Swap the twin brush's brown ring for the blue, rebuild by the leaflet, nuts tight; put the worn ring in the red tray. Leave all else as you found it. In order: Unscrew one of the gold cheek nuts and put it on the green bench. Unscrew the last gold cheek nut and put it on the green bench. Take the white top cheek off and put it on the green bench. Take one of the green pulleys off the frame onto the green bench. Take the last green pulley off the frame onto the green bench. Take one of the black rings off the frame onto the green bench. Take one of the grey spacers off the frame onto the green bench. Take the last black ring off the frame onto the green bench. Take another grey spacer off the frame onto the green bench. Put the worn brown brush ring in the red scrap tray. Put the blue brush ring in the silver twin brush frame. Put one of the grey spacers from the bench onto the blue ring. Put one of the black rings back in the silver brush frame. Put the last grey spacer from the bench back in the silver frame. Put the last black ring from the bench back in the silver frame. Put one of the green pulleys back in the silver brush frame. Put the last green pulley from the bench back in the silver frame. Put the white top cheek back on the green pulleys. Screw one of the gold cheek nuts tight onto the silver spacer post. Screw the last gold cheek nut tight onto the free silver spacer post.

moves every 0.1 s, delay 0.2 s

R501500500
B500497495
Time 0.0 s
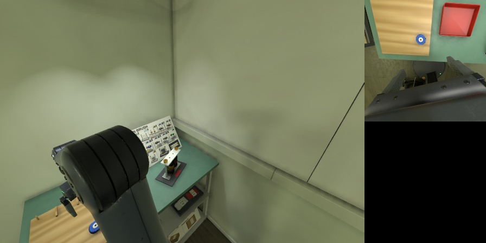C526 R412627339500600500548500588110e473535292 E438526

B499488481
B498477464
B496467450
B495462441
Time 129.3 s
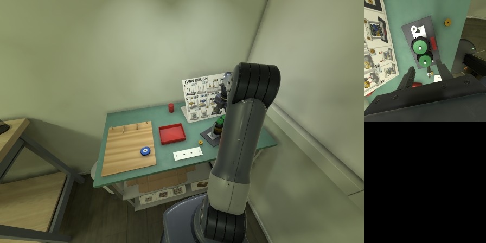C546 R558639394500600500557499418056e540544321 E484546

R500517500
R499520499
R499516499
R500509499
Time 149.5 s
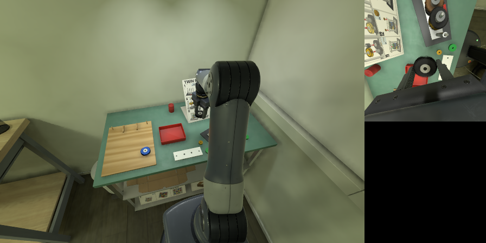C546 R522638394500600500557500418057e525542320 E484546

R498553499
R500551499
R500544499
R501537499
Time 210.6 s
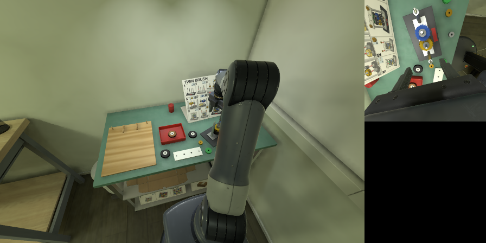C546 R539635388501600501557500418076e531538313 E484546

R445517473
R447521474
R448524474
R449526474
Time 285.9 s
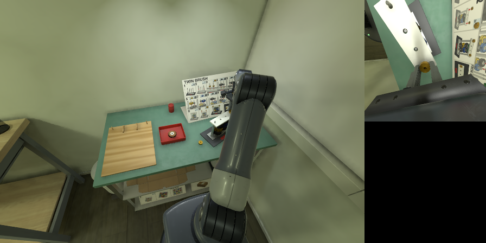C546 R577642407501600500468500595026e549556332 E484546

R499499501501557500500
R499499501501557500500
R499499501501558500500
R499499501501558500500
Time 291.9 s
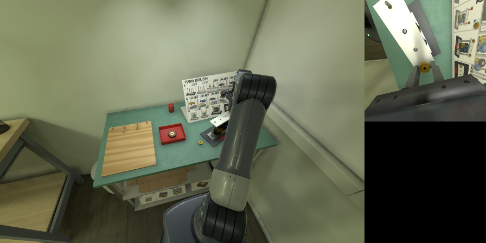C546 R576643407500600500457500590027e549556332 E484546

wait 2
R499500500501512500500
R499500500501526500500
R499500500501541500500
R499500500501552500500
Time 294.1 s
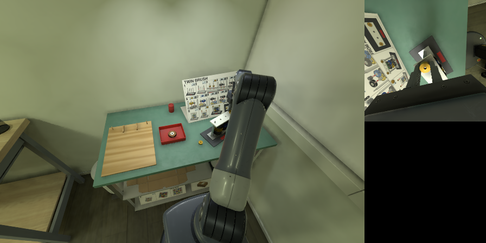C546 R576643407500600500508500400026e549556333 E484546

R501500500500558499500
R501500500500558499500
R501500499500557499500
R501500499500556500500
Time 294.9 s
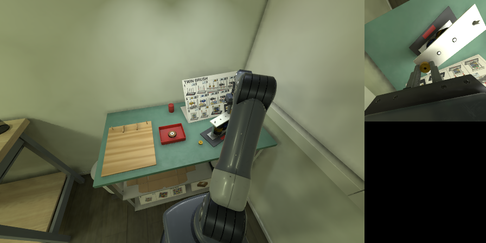C546 R576643407500600500400500498026e550556332 E484546

hold
R500500499500500500515
R500500499500500500509
hold
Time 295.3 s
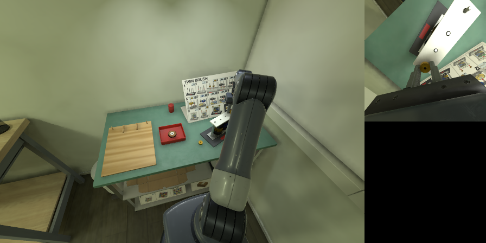C546 R576643407500600500400500508026e549556332 E484546

hold
R500499499500498500500
R500499499500488500500
R500499499500475500500
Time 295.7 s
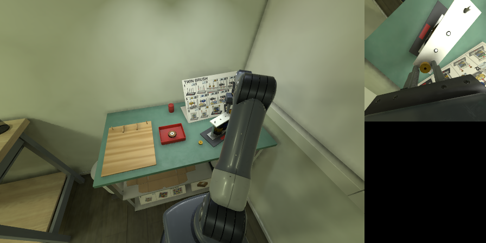C546 R576643407500600500400500507035e549556332 E484546

R500499499500460500500
R500499499500449500500
R500499499500445500500
R500499499501442500500
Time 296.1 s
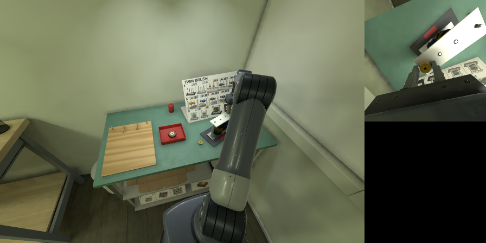C546 R576643407500600500408500462035e549556333 E484546

R499499499500443501500
R500499499500443500500
R500500500500442500500
R500499499500442500500
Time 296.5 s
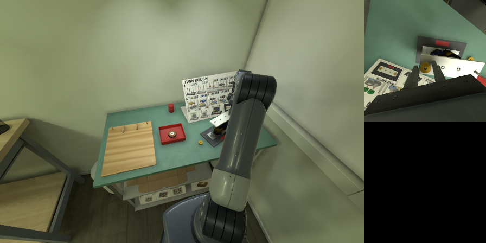C546 R576643407500600500469500405035e549556332 E484546

R500499499500443500500
R500499499500442501500
R500500499500443501500
R500500499500442500500
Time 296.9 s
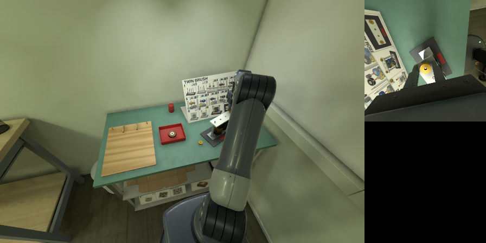C546 R576643407500600500553500415035e549556332 E484546

R500499499500443500500
R499499499500444500500
R500499499500443500500
R500499499500442500500
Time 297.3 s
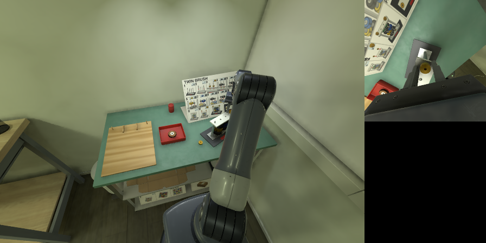C546 R576643407500600500599500487035e549556333 E484546

R500499499500443500500
R500499499500443500500
R500499499500443500500
R500499499500442500500
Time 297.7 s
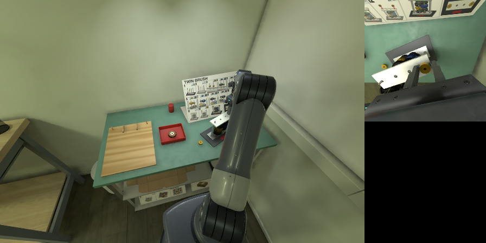C546 R576643407500600500574500567035e549556332 E484546

R500500499500443500500
R500500499500445500500
R500499499500455501500
R500499499500467501481
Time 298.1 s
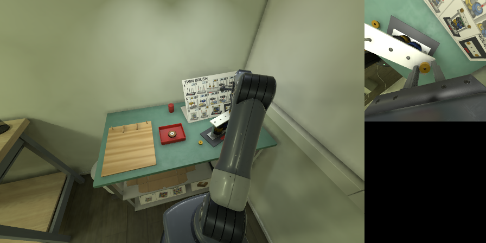C546 R576643407501600500496500600035e549556332 E484546

R500499499500483500500
hold
R499499500
hold
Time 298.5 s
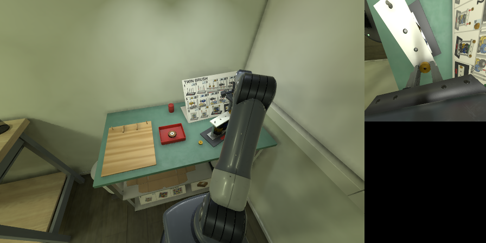C546 R576643407500600500457500590026e549556332 E484546

R499499500501500500500
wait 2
R499499500500512500500
R499499500501526500500
R499499500501541500500
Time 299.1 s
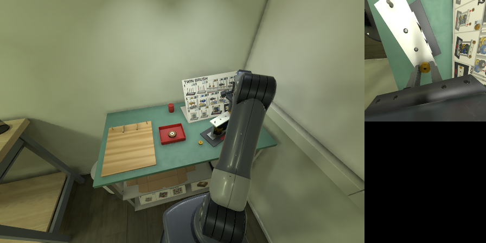C546 R576643407500600500463500593025e549556333 E484546

R499499500500553500500
R499499500500556500500
R499499500500558500500
R499499500500558500500
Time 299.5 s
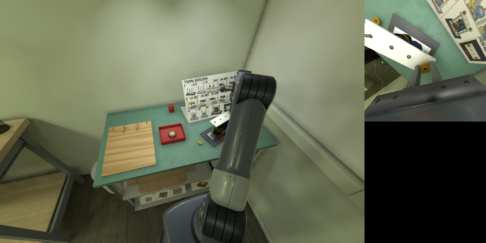C546 R576643407500600500533500594025e549556333 E484546

R499499500500559499500
R500499501500558499500
R500499501500559500500
R500499501501558500500
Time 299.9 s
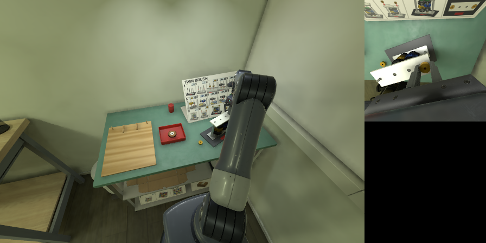C546 R576643407500600499594500535025e549556333 E484546

R500499501501558499500
R500499501501559499500
R500499501501558499500
R500499501500558499500
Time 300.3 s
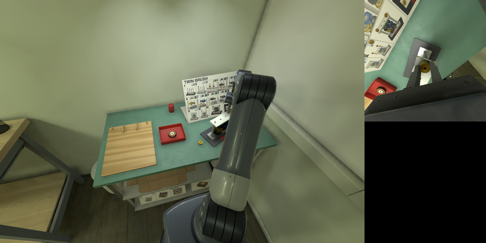C546 R576643407500600500587500450025e549556333 E484546

R501499501500558499500
R501499501500558499500
R501500500500558499500
R501500500500559499500
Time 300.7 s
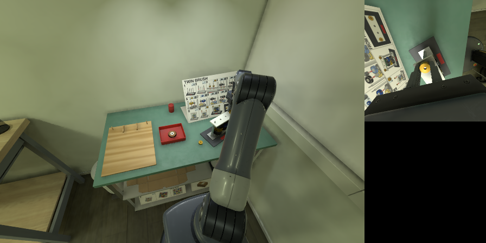C546 R576643407499600500519500402025e549556333 E484546

R501500500500559499500
R501500500500558499500
R501500500500558499500
R501500500500558500500
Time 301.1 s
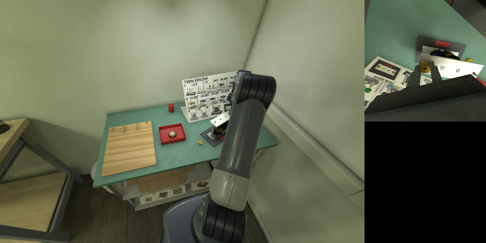C546 R576643407500600500436500423025e549556333 E484546

R501500499500556500500
R500500499500546499500
R500500499500533499500
R500499499500517500500
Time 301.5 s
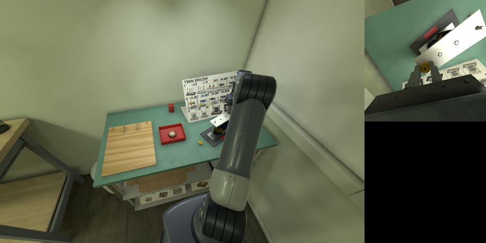C546 R576643407500600500400500498025e550556333 E484546

hold
hold
R500499499500500500514
R500499499500500500509
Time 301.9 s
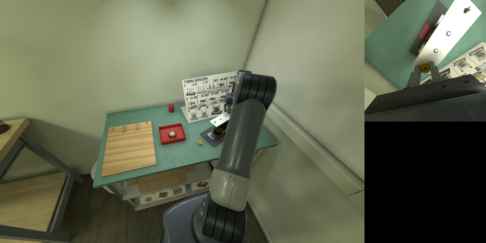C546 R576643407500600500400500507025e549556332 E484546

hold
hold
R500500499500498500500
R500500499500488500500
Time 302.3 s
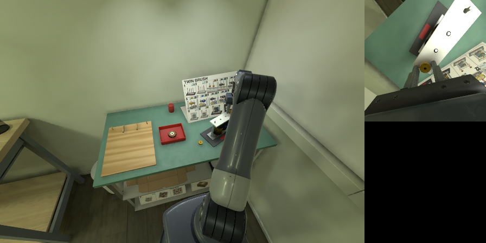C546 R576643407500600500400500507034e549556332 E484546

R500499499500475500500
R500499499500461500500
R500499499500449500500
R500499499500444500500
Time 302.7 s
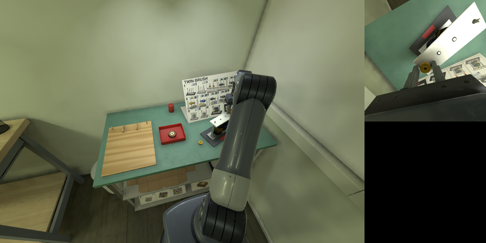C546 R576643407500600500404500471034e549556333 E484546

R499499499501443500500
R499499499501443501500
R500499499500443500500
R501500499500444500500
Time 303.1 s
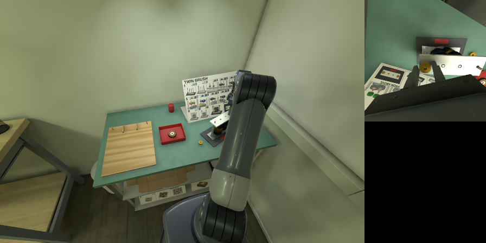C546 R576643407500600500460500408034e549556332 E484546

R500500499500443500500
R500499499500443500500
R500499500500443500500
R500499500500442500500
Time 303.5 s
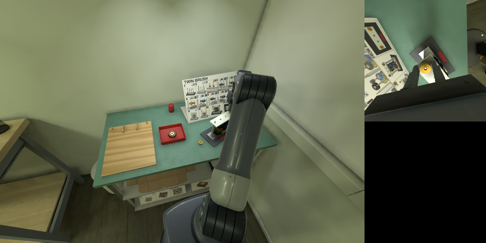C546 R576643407500600500544500410034e549556332 E484546

R500500499500443500500
R499499499500444500500
R500499499500443500500
R500499499500443500500
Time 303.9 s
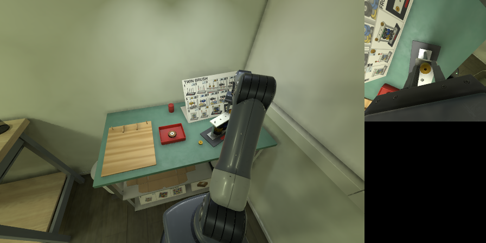C546 R576643407500600500597500476034e549556333 E484546

R500499499500444500500
R500499499500443500500
R500499499500443500500
R500499499500443500500
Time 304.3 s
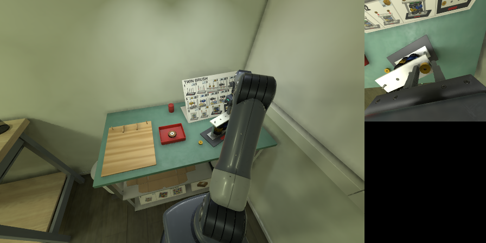C546 R576643407500600500581500559034e549556332 E484546

R500500499500443500500
R500500499500443500500
R500499499500444500500
R500499499500454500500
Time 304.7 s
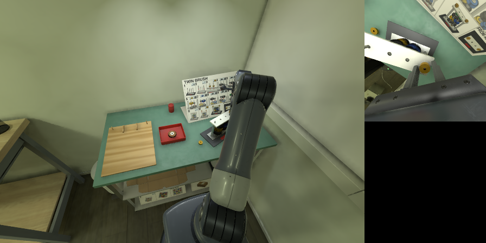C546 R576643407500600500507500600034e549556333 E484546

R500499499500468500482
R499499499500483500500
hold
hold
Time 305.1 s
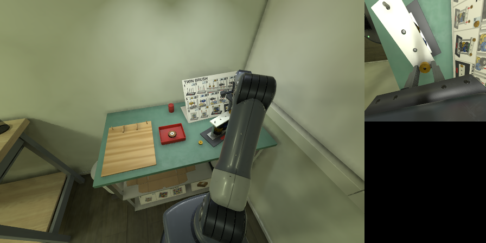C546 R576643407500600500457500590026e549556333 E484546

hold
hold
R499499500501511500500
R499499500500524500500
R499499500500538500500
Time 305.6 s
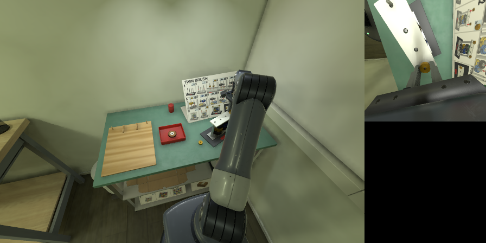C546 R576643407500600500462500593025e549556332 E484546

R499499500500548500500
R499499500500552500500
R499499500500553500500
R499499500500554500500
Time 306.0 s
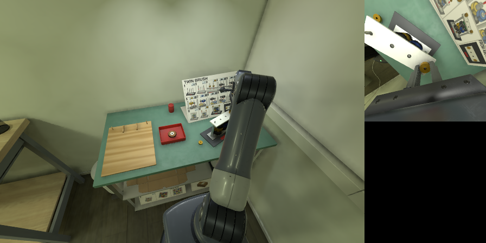C546 R576643407500600500526500596025e549556333 E484546

R499499500500553499500
R500500500500553499500
R500500501501553500500
R500500501501554500500
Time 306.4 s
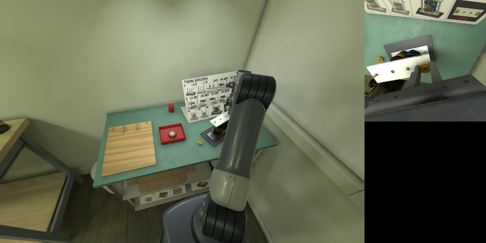C546 R576643407501600499587500549025e549556333 E484546

R500500501501553500500
R500500501501552499500
R500500501500554499500
R500500501500554499500
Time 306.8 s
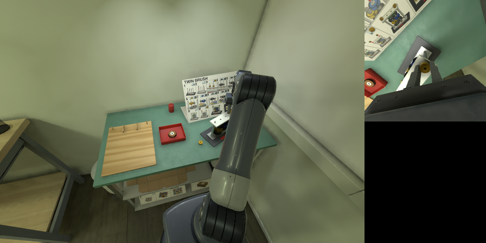C546 R577642406500600500596500472025e551555332 E484546

R500500501501554499500
R500500501501554499500
R501500500500552499500
R501500500500547500500
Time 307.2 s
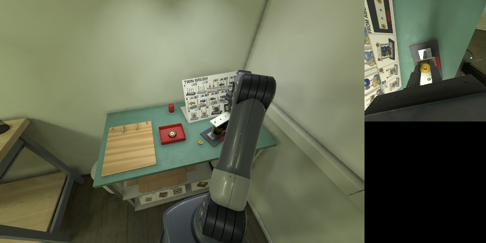C546 R577642406500600500547500412025e551555332 E484546

R501500500500541500500
R501499500500535499500
R501499500500530499500
R501499500500526500500
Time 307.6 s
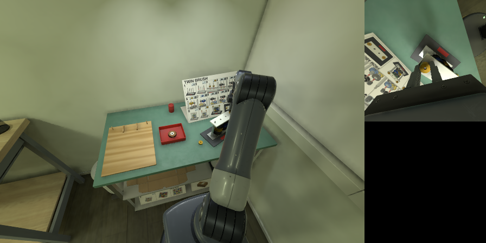C546 R576643407500600500480500402025e550556333 E484546

R501499500500526500500
R501499500500527499500
R500499500500526499500
R500499500501526500500
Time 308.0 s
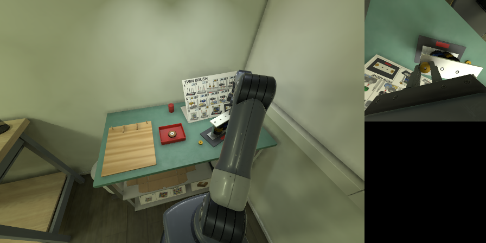C546 R576643407500600500450500414026e549556333 E484546

R500499500501526500500
R501499500500522500500
R501499500500516500500
R501499499500509500500
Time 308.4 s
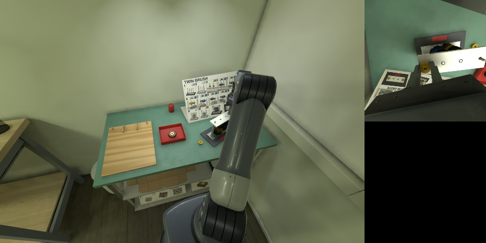C546 R576643407500600500423500436026e549556333 E484546

hold
hold
R500499500500502500515
hold
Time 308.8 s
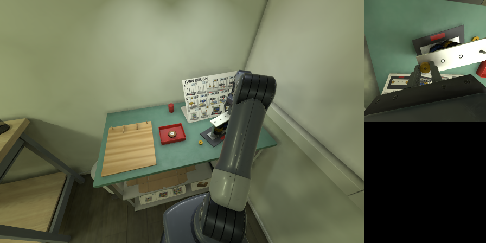C546 R576643407500600500419500441026e550556333 E484546

hold
R500500499
hold
hold
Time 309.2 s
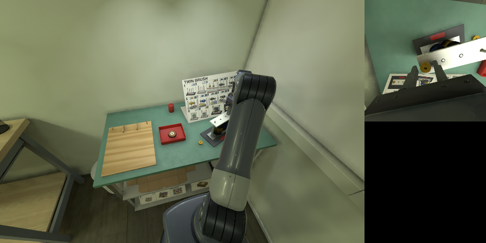C546 R576643407500600500418500442041e550556333 E484546

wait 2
R500493498
R499485498
R495481496
R491481493500499500504
R487486491500492500500
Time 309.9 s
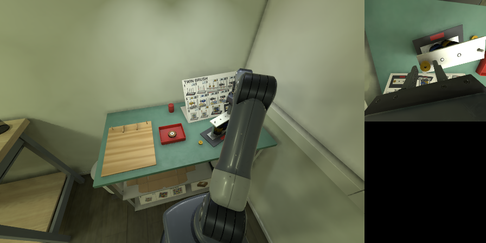C546 R576639407500600500418500442041e549554331 E484546

R483493488500485500500
R473497481500478500500
R463498474500473500500
R453499468500468500500
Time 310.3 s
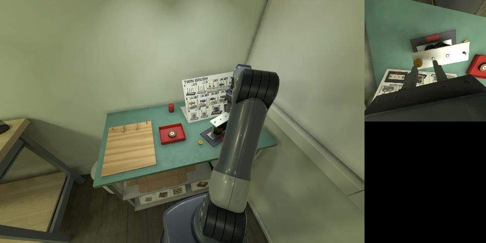C546 R569635403500600500428500430041e544548325 E484546

R449499465500466500500
R451499466500467500500
R454500468500468500500
R463503474499470501500
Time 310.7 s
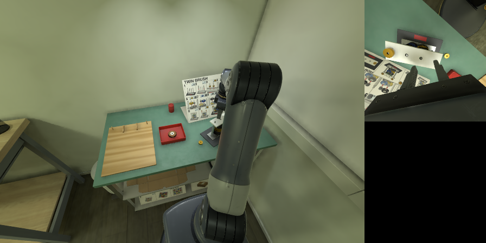C546 R548635389501600500470501405045e534538313 E484546

R471509480499471501500
R478521485500472501500
R484531489500474500500
R491538494500475500500
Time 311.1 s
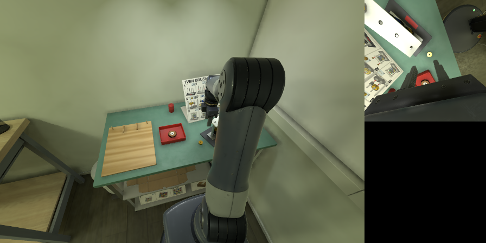C546 R534637378500600500516500401045e531534306 E484546

R497540497500477501500
R500534499500482501500
R501525500500488500500
R501517499
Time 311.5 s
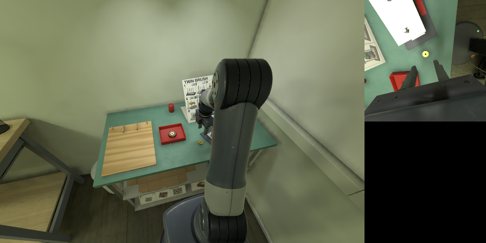C546 R530655377500600500550500413045e528539316 E484546

R500514499
R500517499500500500500
R500522499
R501518500
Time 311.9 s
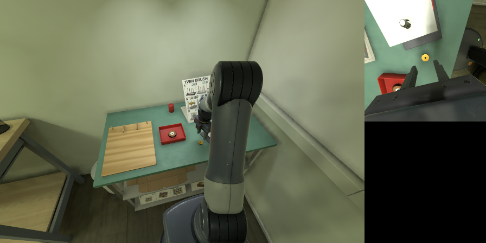C546 R530663377500600500556500417045e528543321 E484546

R501512500
hold
R500501499
hold
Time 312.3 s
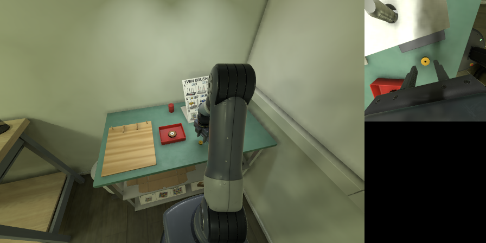C546 R530670377500600500557500418045e528545324 E484546

hold
hold
R500505500
R500511500
R500517499
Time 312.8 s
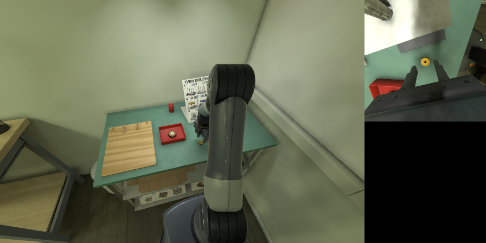C546 R530671377500600500557500417045e528546325 E484546

R500519499
R500516499
R500510500500500500471
R500504499
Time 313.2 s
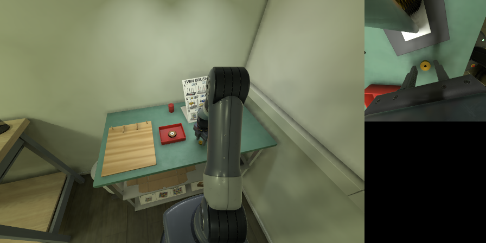C546 R529679377500600500557500417045e528550330 E484546

hold
hold
hold
hold
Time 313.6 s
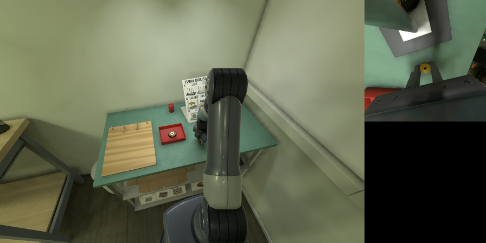C546 R529680377500600500557500418026e528551331 E484546

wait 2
R501493500
R501485500
R500473499
R500464499
R500462499
